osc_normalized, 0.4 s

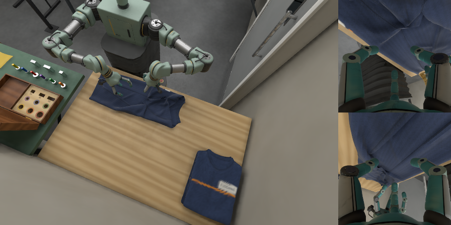R 418 134 898, -3 40 -91, -100 -6 0, 79, tips 0 -48 147, 41 24 147, -41 24 147. L 337 275 897, 0 -33 -95, 100 -9 3, 79, tips 0 48 147, 41 -24 147, -41 -24 146. Base. Camera 777 551 1822, -32 -8 -94, -36 93 4

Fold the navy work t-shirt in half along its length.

[0.198, -0.215, 0.026, -0.116, -0.003, 0.310, -0.09, 0.000, 0.007, 0.000, -0.006, -0.007, 0.000, 0.006, -0.007, 0.000, -0.046, -0.319, 0.027, 0.128, 0.091, 0.411, -0.08, 0.000, -0.007, 0.000, -0.007, 0.004, 0.002, 0.002, 0.007, 0.000, 0.000, 0.000, 0.000]
